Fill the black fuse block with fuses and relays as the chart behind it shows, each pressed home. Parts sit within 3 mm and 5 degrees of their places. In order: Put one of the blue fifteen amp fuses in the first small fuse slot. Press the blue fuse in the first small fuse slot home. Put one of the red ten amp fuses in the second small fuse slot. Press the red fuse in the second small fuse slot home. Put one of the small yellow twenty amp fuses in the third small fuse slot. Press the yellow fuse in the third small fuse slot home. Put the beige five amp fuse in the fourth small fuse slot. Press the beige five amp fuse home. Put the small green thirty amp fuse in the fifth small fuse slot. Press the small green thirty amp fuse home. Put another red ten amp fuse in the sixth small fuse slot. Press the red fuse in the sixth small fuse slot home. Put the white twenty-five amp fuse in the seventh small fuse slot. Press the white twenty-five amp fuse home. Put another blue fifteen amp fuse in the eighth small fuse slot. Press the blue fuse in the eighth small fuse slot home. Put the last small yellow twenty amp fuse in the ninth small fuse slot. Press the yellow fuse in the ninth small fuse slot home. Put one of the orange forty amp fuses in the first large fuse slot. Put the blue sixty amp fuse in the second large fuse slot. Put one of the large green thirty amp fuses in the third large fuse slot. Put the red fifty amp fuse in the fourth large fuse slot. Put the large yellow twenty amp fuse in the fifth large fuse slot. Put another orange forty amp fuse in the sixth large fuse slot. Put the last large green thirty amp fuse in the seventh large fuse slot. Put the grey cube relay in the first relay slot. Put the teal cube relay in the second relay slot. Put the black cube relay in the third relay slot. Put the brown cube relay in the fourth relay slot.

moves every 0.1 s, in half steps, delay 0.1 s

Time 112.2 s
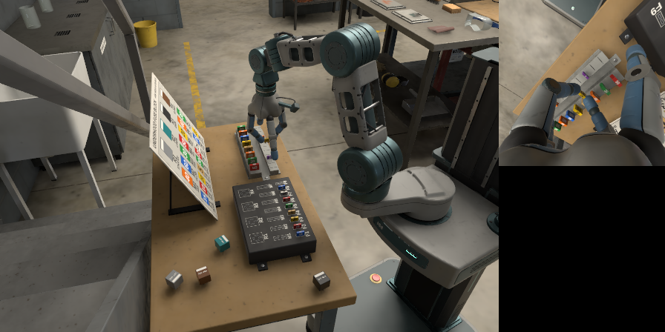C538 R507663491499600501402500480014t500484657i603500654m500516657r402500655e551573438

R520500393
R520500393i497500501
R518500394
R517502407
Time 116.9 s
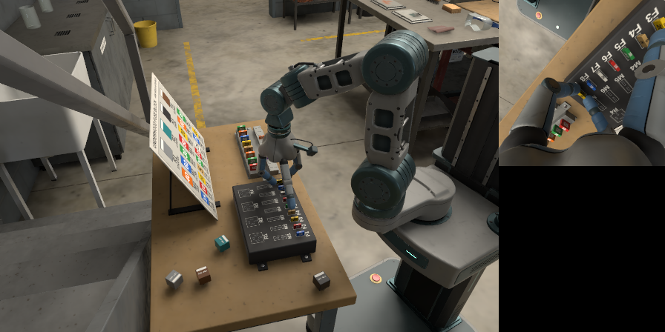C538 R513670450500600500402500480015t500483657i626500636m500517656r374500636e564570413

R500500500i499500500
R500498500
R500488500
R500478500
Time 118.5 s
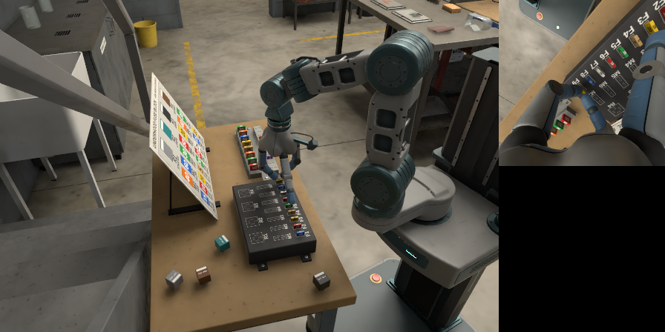C538 R513665450500600500402500480005t500488657i623500638m500512656r377500638e566569412

R500514500t500499501
R500516500
R499518498t500498502m500502502
Rt500497502m500501501
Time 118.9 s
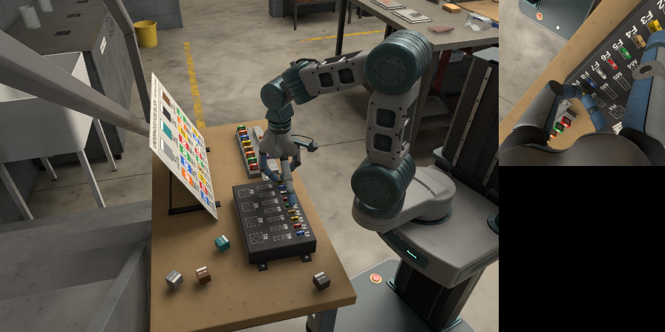C538 R514667451500600500402500480003t500490656i625500638m500512656r376500638e565569412

Rt500499500i498500502m500496498r502500501
R497516499t500502499i495500504m500493496r505500504
Ri493500506m500492496r507500506
R497512499t500502500i494500505
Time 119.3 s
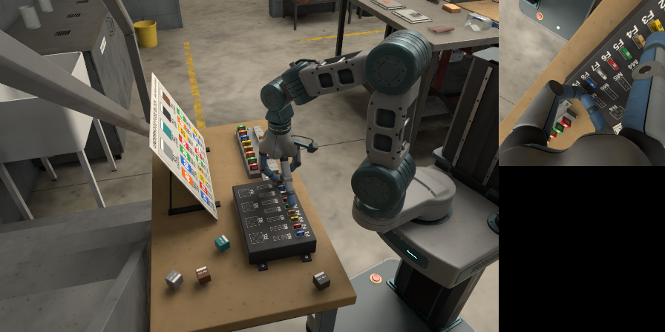C538 R514667451500600500402500480000t500492654i622500640m500510655r379500640e565569412

R494496506t500495502i498500502m500500499r502500502
R488480518t500485503i503500498m500511501r497500497
R475472546t500481503i506500495m500519502r494500495e476504521
R466476571t500484502m500518503
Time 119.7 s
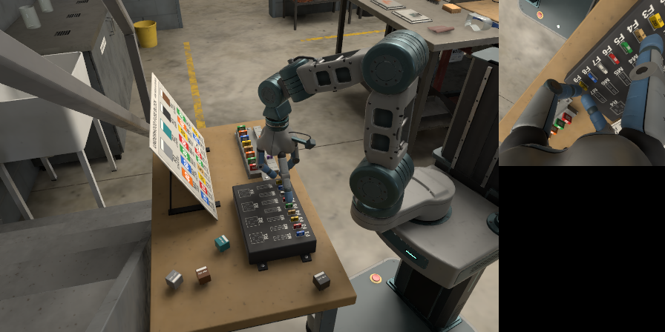C538 R512665453500600500402500480011t500483656i620500642m500514655r381500642e564570413

R456488585
R454496589r499500499
R454500589i501500499m500502500
R455502588
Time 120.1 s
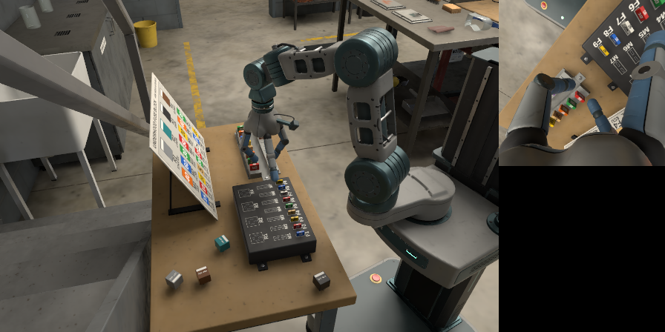C538 R504662469501600500402501480037t500471658i623500639m500528658r376500638e554572425

R457508587
R460516580
R470530559
R483540536
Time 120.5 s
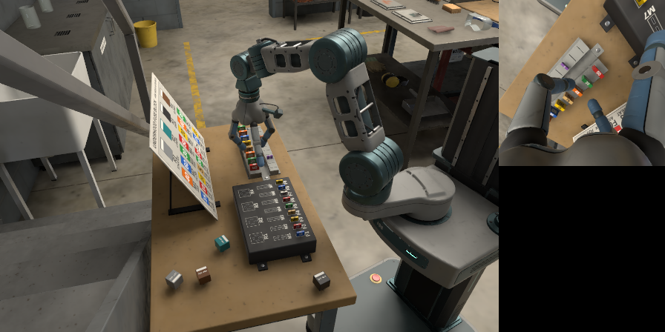C538 R494665489501600499402501480038t500471658i624500638m500529658r376500638e544576440

R493538514
R497532502
R501528497
R502522499
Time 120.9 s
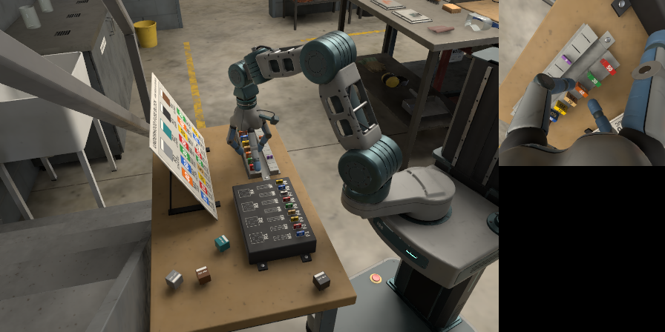C538 R492673492500600500402500480038t500471658i624500638m500529658r376500638e540580446

R500512500
R500504500
hold
hold
hold
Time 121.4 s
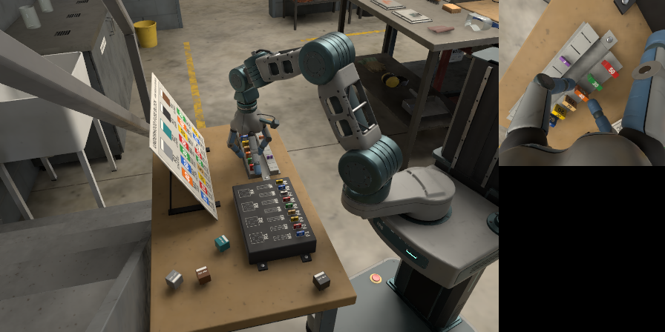C538 R492675492500600500402500480038t500471658i624500638m500529658r376500638e539580446

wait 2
Rt500506500m500495500
hold
Rt500506500m500495500
Rt500504500m500495500
Rt500504498i499500500m500494498
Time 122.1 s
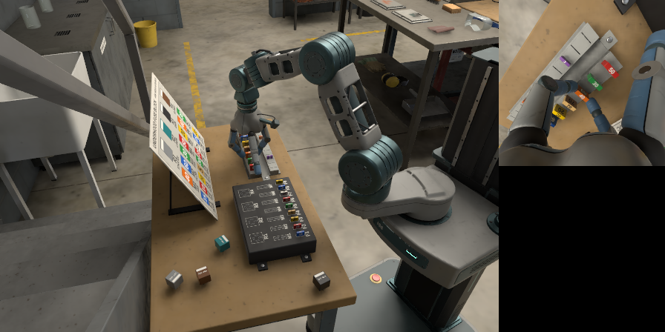C538 R492675492500600500402500480028t500477658i624500638m500524658r376500638e539580446

Rt500509496i497500503m500487494r503500503
Rt500513493i493500506m500481490r507500506
Rt500511495m500483492r507500506
Rt500511495i493500505m500483492r507500506
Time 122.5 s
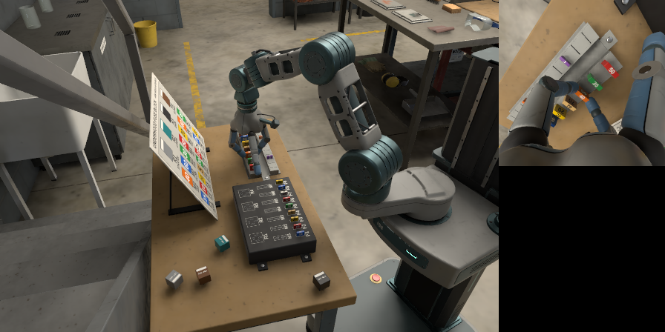C538 R492675492500600500402500480024t500479657i621500641m500522657r378500640e539580446

Rt500512494i493500505m500481490r507500505
Ri493500505m500480490r507500505
Ri493500505r507500505
Ri493500505r507500505
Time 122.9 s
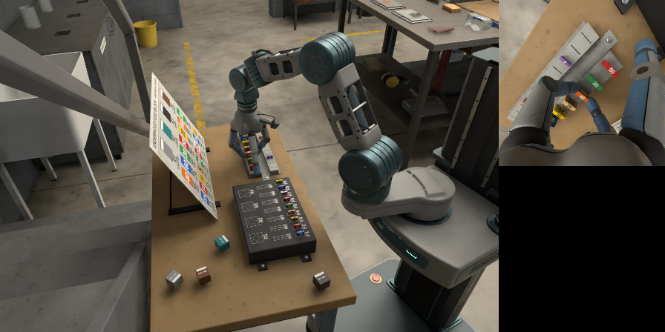C538 R492675492500600500402500480023t500480656i612500648m500522657r388500648e539580446

R500490500t500519490i493500504m500471482r507500504
R500474500t500522488i493500504m500466478r504500502
R503456491r502500501
R505440475i494500503m500466478r504500502
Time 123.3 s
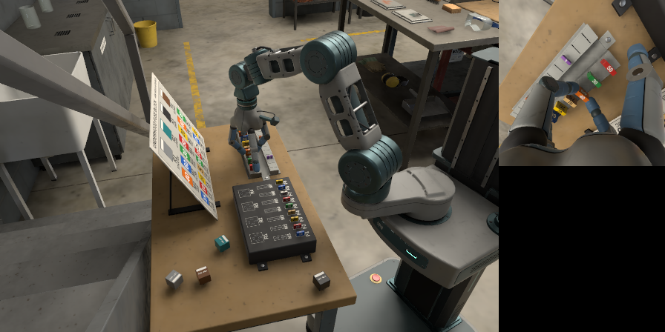C538 R492673492500600500402500480022t500480656i605500652m500522657r394500652e540579446

R510444447r505500503
R516464417
R520486397i497500501r504500502
R524496392
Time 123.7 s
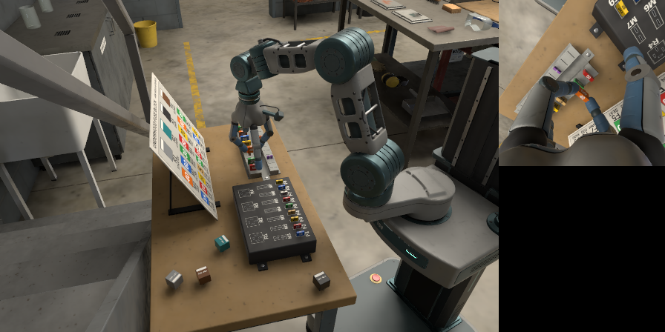C538 R495662478500600500402500480022t500480656i599500655m500522657r399500654e546575436

R524498392
R523498391
R523500391r502500500
R522500393
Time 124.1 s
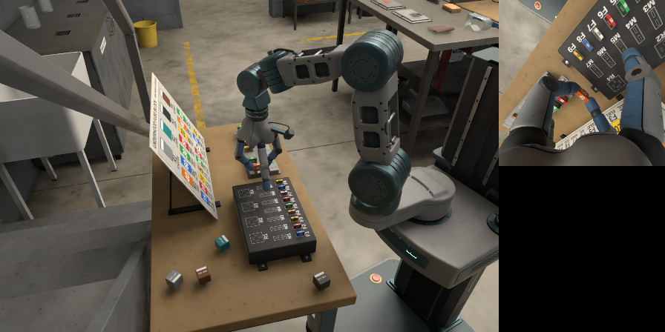C538 R500661455500600500402500480022t500480656i597500656m500522657r401500655e555571420

R522500393
R521500392
R523500391e541498446
R523500391
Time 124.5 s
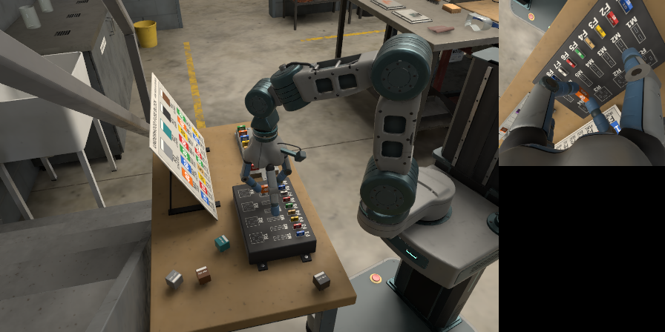C538 R504662435500600501402500480022t500480656i597500656m500522657r403500655e565570407

R523500391
R521500395
R520504407
R515508425
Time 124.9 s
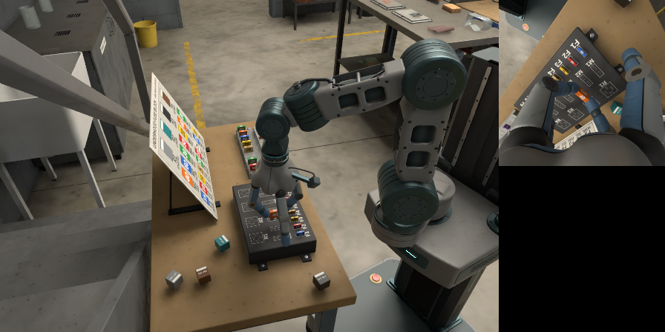C538 R509662409500600501402500480022t500480656i597500656m500522657r403500655e574569398

R509512453
R504514478
R501510494
hold
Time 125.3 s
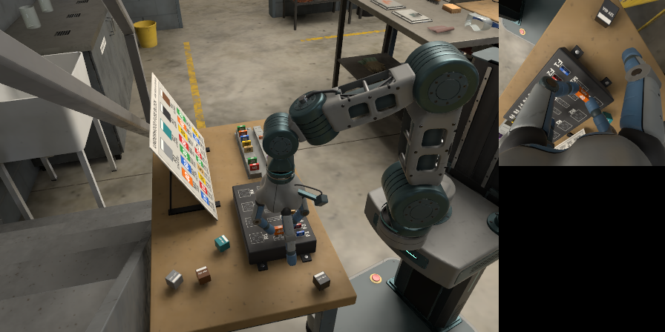C538 R511664400500600500402500480022t500480656i597500656m500522657r403500655e577569395

hold
hold
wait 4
R501502502m500465477r500500501
R501504502
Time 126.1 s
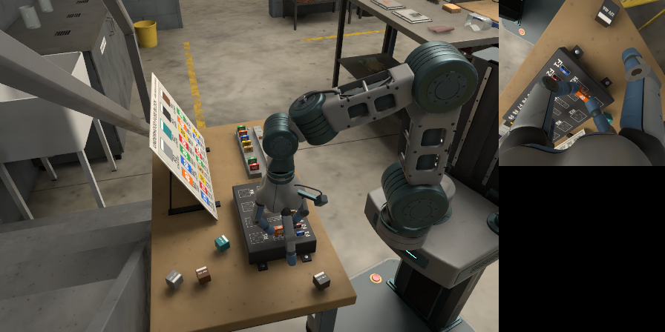C538 R511664400500600500402500480022t500480656i597500656m500522657r403500655e576569395

R501506502
R500510500
R500514500
R500514500
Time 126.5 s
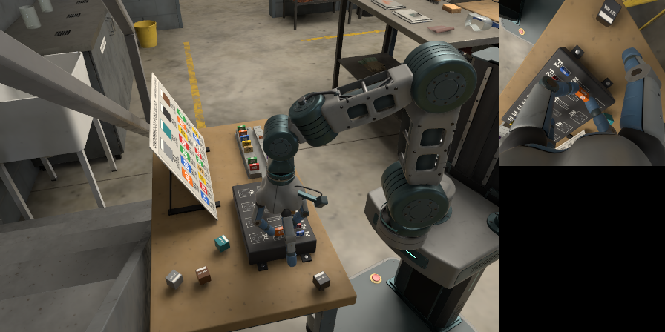C538 R511665400500600500402500480022t500480656i597500656m500522657r403500656e576569395

R500516500
R500518500
R502520499
R502522499
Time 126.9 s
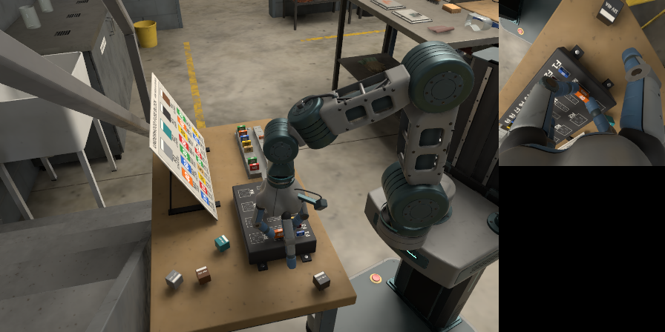C538 R511668400500600500402500480022t500480656i597500656m500521656r403500656e575570396

R500518500
Rt500522487m500467478
hold
hold
R500508500t500517491m500474485
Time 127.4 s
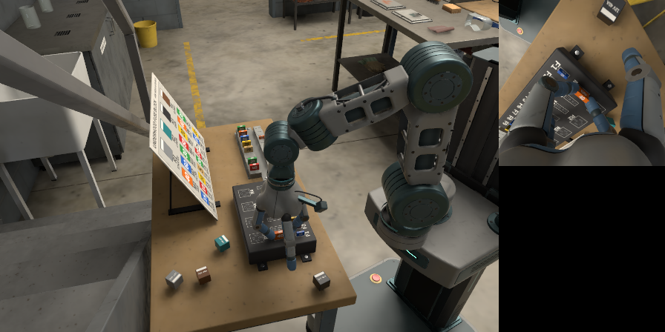C538 R511669400500600500402500480022t500480656i597500656m500521656r403500656e574570396

R500502500t500506498m500491496
R500500500t500499500m500501500
R499496503t500497500m500503500
R497482514t500496500m500503500
R494466531m500502500
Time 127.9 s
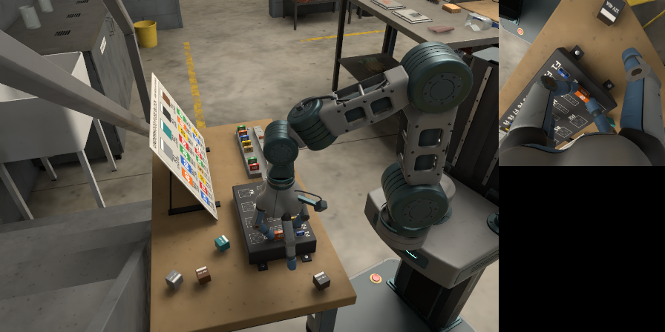C538 R511668400500600500402500480027t500478656i597500656m500524656r403500656e575570396

R486468562t500498500i503500498r497500498
R480482593t500497501i515500492m500502501r486500492
R476492608t500497501i518500489m500503501r480500487
R478498611t500497501i516500490r480500487
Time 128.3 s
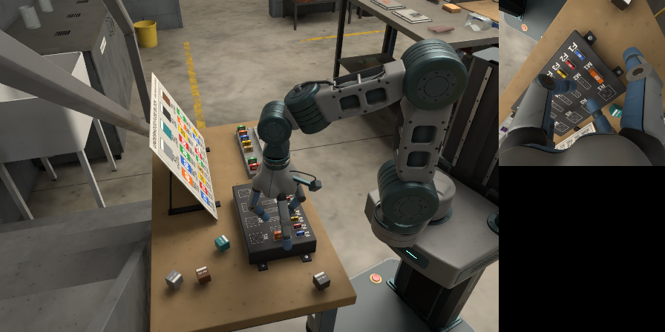C538 R509663410500600500402500480031t500475656i599500655m500525656r401500655e573569399

R477500609i512500491r487500490
R477502609i508500494m500502500r491500493
R475500610i506500496
R477500609i504500497r497500497
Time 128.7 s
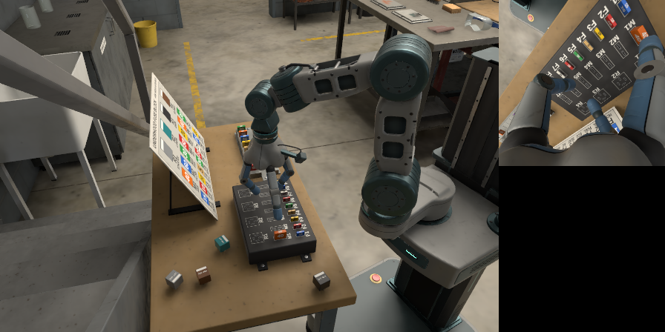C538 R504662434500600499402500480037t500472657i617500643m500528657r380500642e564570408

R477500609i504500497
R477500609
R478500611
R477500609
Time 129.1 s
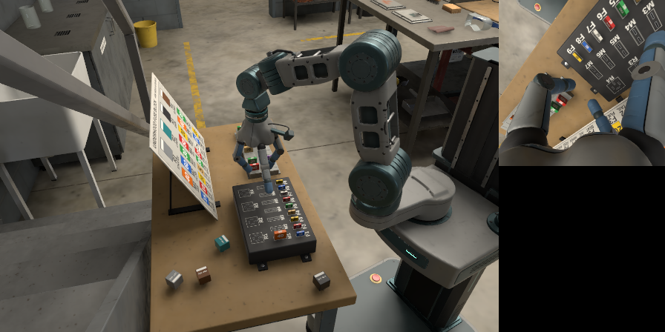C538 R499662457501600499402500480038t500472657i623500639m500529657r377500639e554572422

R477500609
R477502609
R478502611
R477500609
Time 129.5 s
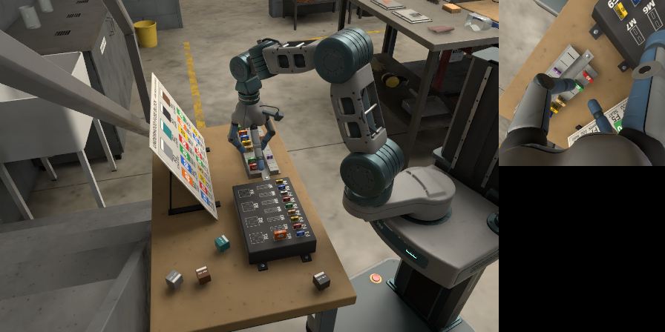C538 R494662484501600499402501480038t500472657i624500638m500529657r376500638e545575438

R477502609
R479510605e468540577
R481524587
R487538564
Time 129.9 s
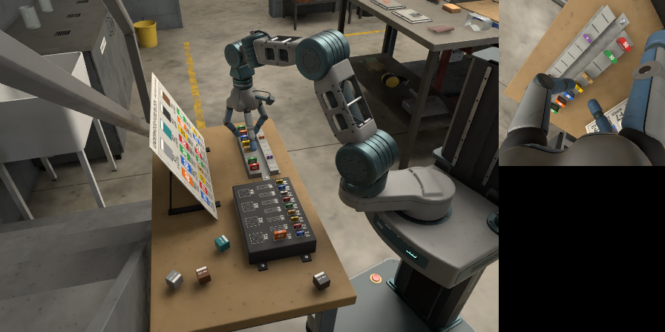C538 R490663505501600499402501480038t500472657i624500638m500529657r376500638e537583457

R492540534
R497538509
R499532498
R502526499
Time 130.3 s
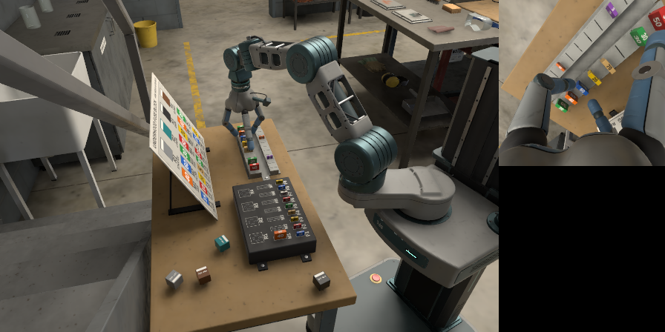C538 R487670517501600499402500480038t500472657i624500638m500529657r376500638e533588465

R500516500
hold
hold
hold
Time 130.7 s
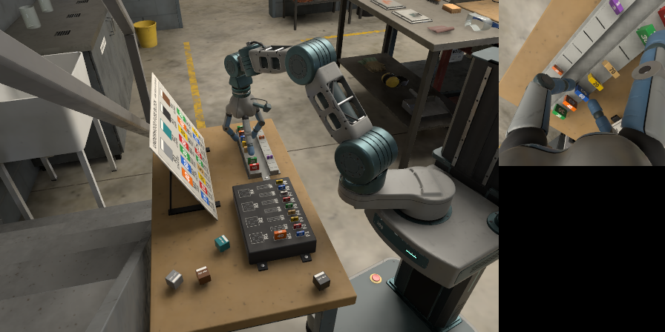C538 R487675517500600500402500480038t500472657i624500638m500529657r376500638e533589465

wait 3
Rt500504500m500496500
hold
Rt500504500m500496500
Rt500504500m500496500
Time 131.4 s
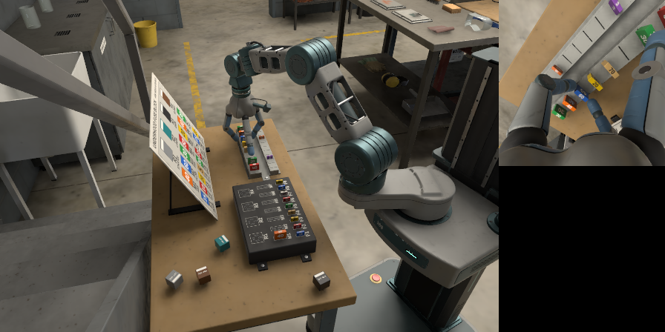C538 R487675516500600500402500480033t500474657i624500638m500527657r376500638e533589465

Rt500504500m500496500
Rt500501500m500498500
Rt500504498i499500501m500493497r501500501
Rt500509495i496500504m500485493r504500504
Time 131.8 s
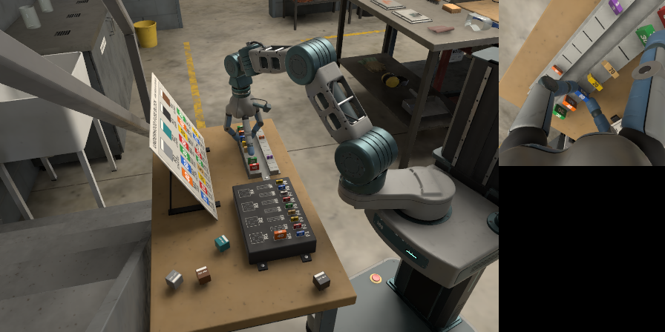C538 R487675516500600500402500480027t500478657i624500638m500524657r376500638e533589465

Rt500513493i493500506m500480489r507500506
Rt500512494i493500506m500481490r507500506
Ri493500506m500481490r507500506
Ri493500505r507500505
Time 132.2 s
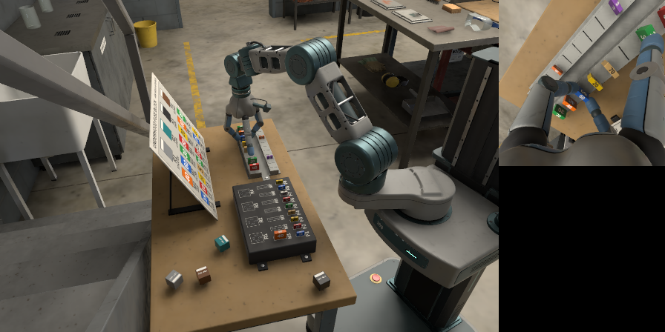C538 R487675516500600500402500480023t500479656i619500642m500522656r381500642e533589465

Ri493500505r507500505
Ri494500504
Ri493500505r506500504
R500490500t500517491m500472484
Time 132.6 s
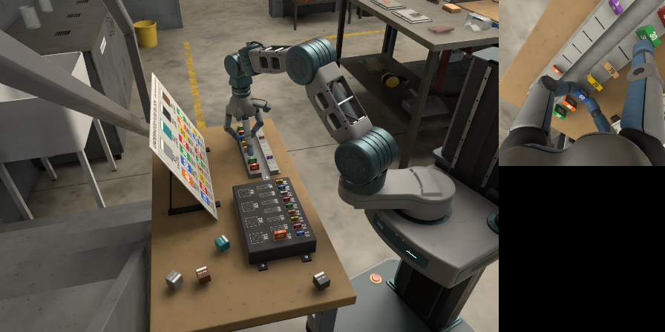C538 R487675516500600500402500480023t500479656i611500649m500522656r389500649e533589465

R500476500t500521489m500467480r504500503
R503458493i501500499m500467479
R505440482i504500498
R509444456r498500498
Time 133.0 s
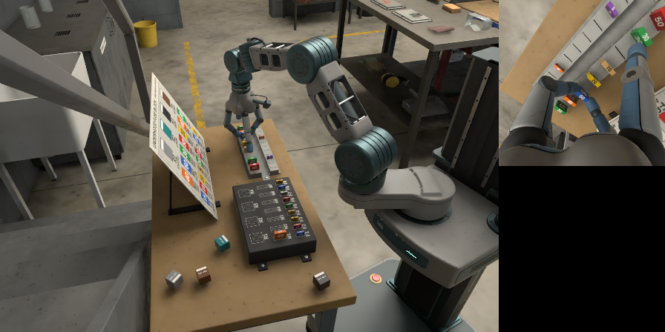C538 R487670516500600500402500480022t500480656i606500652m500521656r394500652e534587464

R516464424
R519482403
R520492397
R523498398
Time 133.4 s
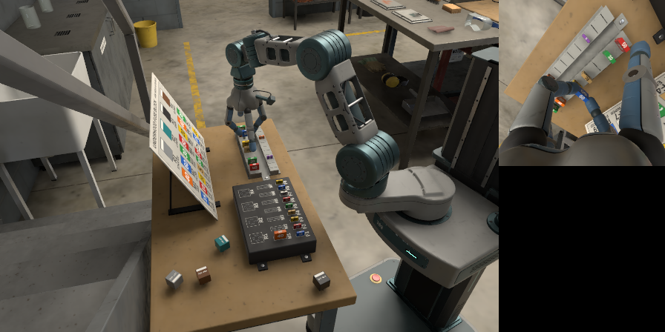C538 R490662501500600500402500480022t500480656i609500650m500521656r392500651e539580451

R523500398
R522500396
R522500396
R522500396
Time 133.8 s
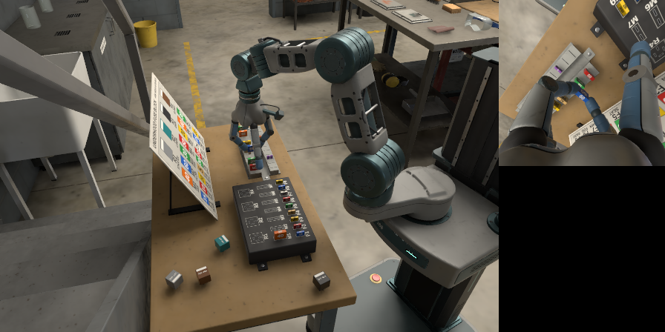C538 R495662479499600501402500480022t500480656i609500650m500521656r392500651e547574434

R520500397
R520500397
R520498397
R522498396
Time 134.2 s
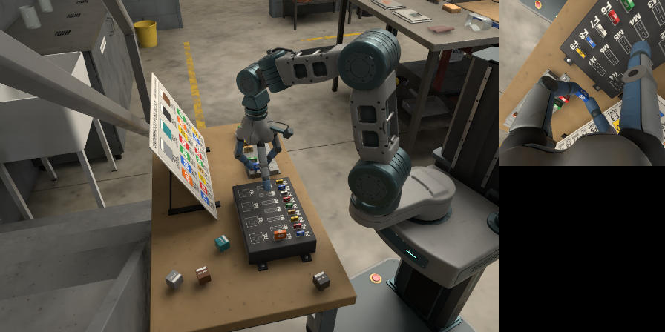C538 R499662457500600501402500480022t500480656i609500650m500521656r392500651e556571419

R522500396
R520500397
R520500397
R521500399
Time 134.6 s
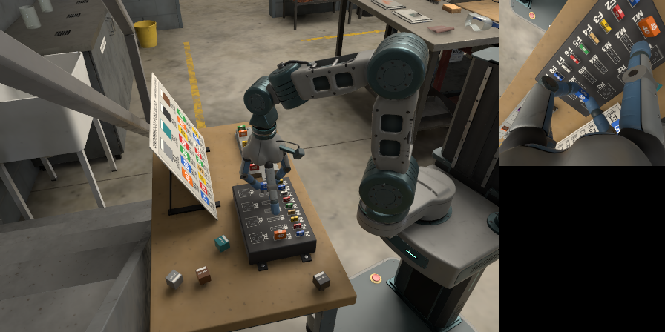C538 R504662434500600501402500480022t500480656i609500650m500521656r392500651e565570407

R521500399
R519504413
R515508432
R508512458
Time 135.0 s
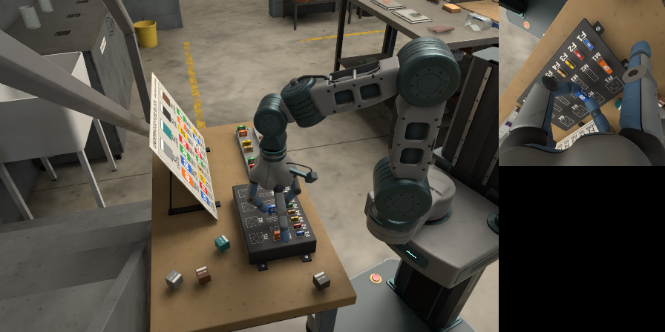C538 R508662413500600501402500480022t500480656i609500650m500521656r392500651e573569400

R502512482e499502488
R499510496
hold
hold
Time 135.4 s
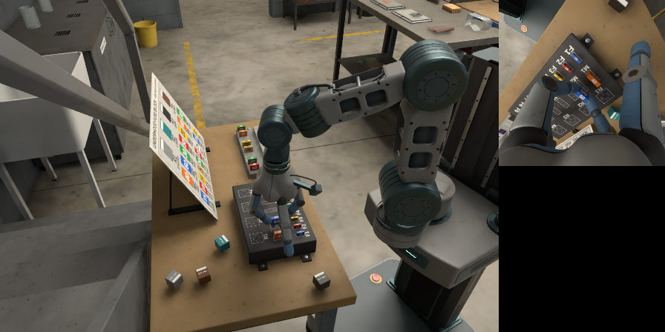C538 R509664408500600500402500480022t500480656i609500650m500521656r392500651e574570397

R501500502m500467478r499500499
hold
hold
hold
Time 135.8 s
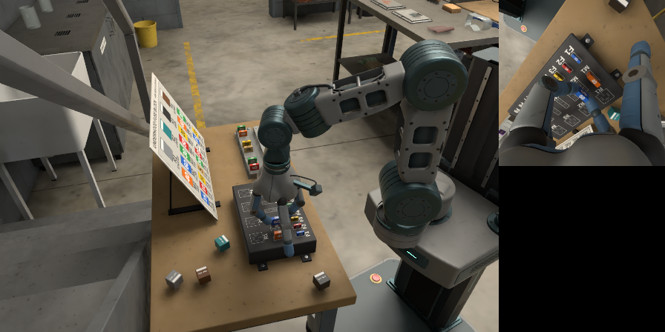C538 R509664408500600500402500480022t500480656i609500650m500521656r392500651e574569397

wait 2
R500502500
R500504500
R500508500
R500510500
R500512500
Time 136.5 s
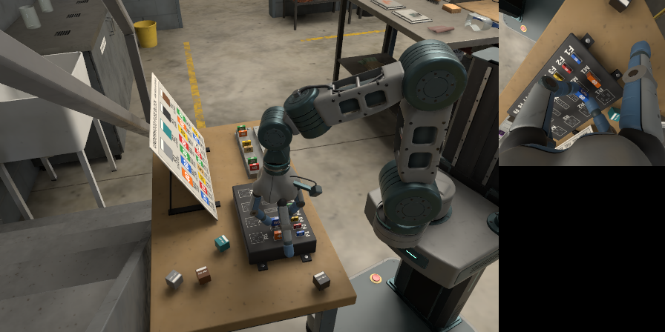C538 R509665408500600500402500480022t500480656i609500650m500521656r391500650e574570397

R500514500
R500516500
R500518500
R500520500
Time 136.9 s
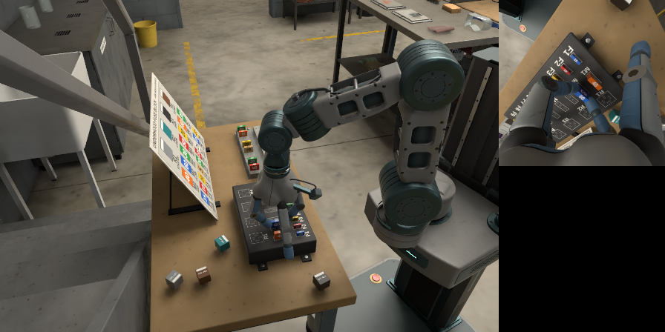C538 R509667408500600500402500480022t500480656i609500650m500521656r391500650e573570398

R500522500
R500518500
hold
hold
